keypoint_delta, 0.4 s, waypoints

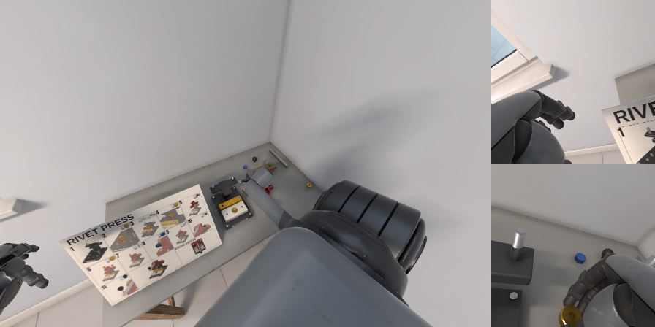R 16 714 518, -19 98 0, -2 0 100, 19, tips 17 30 123, 25 66 125, 6 65 124, -13 42 57. L -545 490 95, 1 100 1, 82 0 -58, 96, tips 17 13 122, 29 -106 123, 6 -107 125, -18 -107 121. Base. Head -44 47. Camera 1546, 0 73 69, 100 0 0

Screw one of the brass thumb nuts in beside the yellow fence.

R481466438503501511499501481t504527490i499485495m500488495r500501499 L500500500t500500500m500500500r500500500 B500500500
